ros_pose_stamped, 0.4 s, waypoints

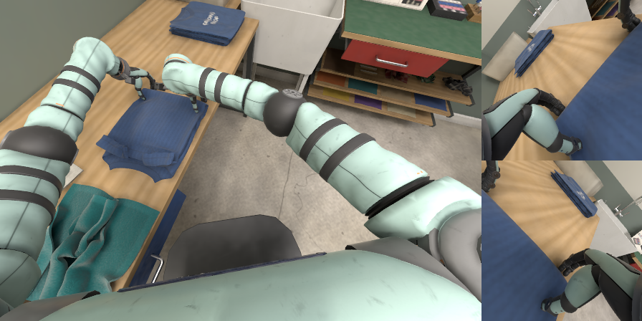R 624 64 820, -9 5 -99, 91 -40 -10, 52, tips 13 7 105, 18 72 105, 4 72 105. L 709 259 821, -9 5 -99, -89 44 10, 52, tips 13 -7 105, 18 -71 105, 4 -71 105. Base. Head -9 54. Camera 159 -9 1290, 41 -9 -91, -15 -99 3
right_pose: {position: {x: 0.6241, y: 0.0640, z: 0.8200}, orientation: {x: -0.836, y: -0.546, z: 0.026, w: 0.045}}
right_gripper: {position: 0.0524}
right_thumb: {thumb_x: 0.0128, thumb_y: 0.0067, thumb_z: 0.1047}
right_index: {index_x: 0.0177, index_y: 0.0716, index_z: 0.1052}
right_middle: {middle_x: 0.0036, middle_y: 0.0718, middle_z: 0.1051}
left_pose: {position: {x: 0.7090, y: 0.2594, z: 0.8211}, orientation: {x: 0.527, y: -0.848, z: -0.045, w: 0.027}}
left_gripper: {position: 0.0518}
left_thumb: {thumb_x: 0.0127, thumb_y: -0.0070, thumb_z: 0.1046}
left_index: {index_x: 0.0175, index_y: -0.0714, index_z: 0.1052}
left_middle: {middle_x: 0.0039, middle_y: -0.0714, middle_z: 0.1052}
base: {forward: 0.0000, left: 0.0000, turn_left: 0.000}
head: {pan: -0.150, tilt: 0.951}

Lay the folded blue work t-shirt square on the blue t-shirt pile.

right_pose: {position: {x: 0.6243, y: 0.0632, z: 0.8147}, orientation: {x: -0.836, y: -0.546, z: 0.026, w: 0.044}}
right_gripper: {position: 0.0521}
right_thumb: {thumb_x: 0.0129, thumb_y: 0.0070, thumb_z: 0.1047}
right_index: {index_x: 0.0177, index_y: 0.0717, index_z: 0.1052}
right_middle: {middle_x: 0.0036, middle_y: 0.0720, middle_z: 0.1050}
left_pose: {position: {x: 0.7087, y: 0.2591, z: 0.8153}, orientation: {x: 0.527, y: -0.848, z: -0.045, w: 0.027}}
left_gripper: {position: 0.0520}
left_thumb: {thumb_x: 0.0129, thumb_y: -0.0076, thumb_z: 0.1048}
left_index: {index_x: 0.0175, index_y: -0.0715, index_z: 0.1052}
left_middle: {middle_x: 0.0039, middle_y: -0.0712, middle_z: 0.1051}
head: {pan: -0.151, tilt: 0.950}
